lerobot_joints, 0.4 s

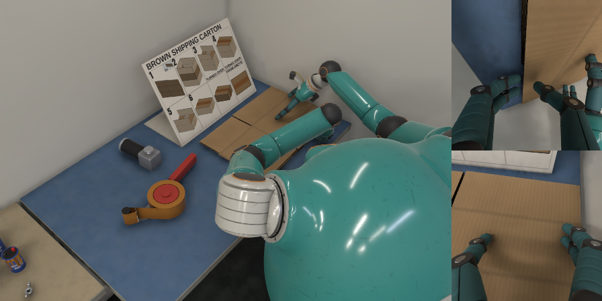R joints 58 21 -13 56 47 -70 58, 679 -147 849, 42 39 -82, 70 -71 2, 116, tips 0 -68 145, 12 65 147, -12 65 147. L joints 68 -2 -58 70 18 -75 -75, 520 -187 851, 58 -21 -78, 75 52 42, 20, tips 0 19 145, 12 -18 147, -12 -18 147. Torso joints 482. Base. Camera -433 412 1786, 70 -20 -69, -28 -96 0
{"right_j1.pos": 57.9, "right_j2.pos": 21.2, "right_j3.pos": -12.5, "right_j4.pos": 55.9, "right_j5.pos": 46.6, "right_j6.pos": -70.2, "right_j7.pos": 58.3, "right_grip.pos": 92, "right_thumb_x.pos": 0.0, "right_thumb_y.pos": -67.7, "right_thumb_z.pos": 145.1, "right_index_x.pos": 11.5, "right_index_y.pos": 65.1, "right_index_z.pos": 146.7, "right_middle_x.pos": -11.5, "right_middle_y.pos": 65.3, "right_middle_z.pos": 146.6, "left_j1.pos": 67.6, "left_j2.pos": -2.2, "left_j3.pos": -58.1, "left_j4.pos": 70.1, "left_j5.pos": 18.0, "left_j6.pos": -75.3, "left_j7.pos": -75.3, "left_grip.pos": 16, "left_thumb_x.pos": 0.0, "left_thumb_y.pos": 19.4, "left_thumb_z.pos": 145.5, "left_index_x.pos": 11.5, "left_index_y.pos": -18.0, "left_index_z.pos": 146.6, "left_middle_x.pos": -11.5, "left_middle_y.pos": -18.0, "left_middle_z.pos": 146.6, "t1.pos": 482.3, "forward.pos": 0.0, "left.pos": 0.0, "turn_left.pos": 0.0}

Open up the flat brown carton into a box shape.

{"right_j1.pos": 58.0, "right_j2.pos": 20.9, "right_j3.pos": -13.0, "right_j4.pos": 54.8, "right_j5.pos": 46.1, "right_j6.pos": -69.4, "right_j7.pos": 57.8, "right_grip.pos": 91, "right_thumb_x.pos": 0.0, "right_thumb_y.pos": -65.5, "right_thumb_z.pos": 146.1, "right_index_x.pos": 11.5, "right_index_y.pos": 65.9, "right_index_z.pos": 146.9, "right_middle_x.pos": -11.5, "right_middle_y.pos": 65.9, "right_middle_z.pos": 146.9, "left_j1.pos": 69.8, "left_j2.pos": -2.4, "left_j3.pos": -61.7, "left_j4.pos": 70.6, "left_j5.pos": 12.6, "left_j6.pos": -78.2, "left_j7.pos": -74.2, "left_grip.pos": 16, "left_thumb_x.pos": 0.0, "left_thumb_y.pos": 19.3, "left_thumb_z.pos": 145.0, "left_index_x.pos": 11.5, "left_index_y.pos": -18.2, "left_index_z.pos": 146.9, "left_middle_x.pos": -11.5, "left_middle_y.pos": -18.2, "left_middle_z.pos": 146.9, "t1.pos": 481.1, "forward.pos": 0.0, "left.pos": -0.1, "turn_left.pos": 0.0}
